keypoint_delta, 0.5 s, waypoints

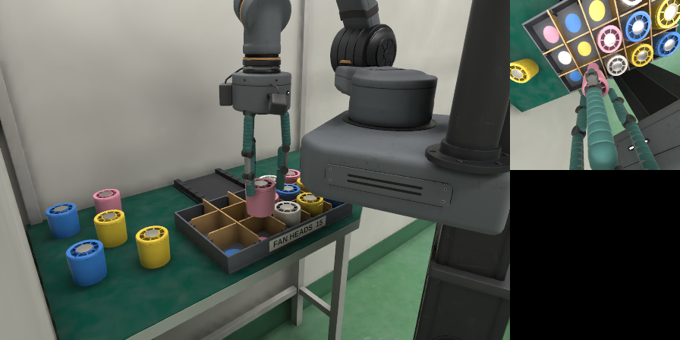R 8 251 586, -1 100 -2, 53 2 85, 56. Base. Camera 389, 0 36 93, 100 1 0

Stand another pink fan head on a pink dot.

R500531498505501509499498499
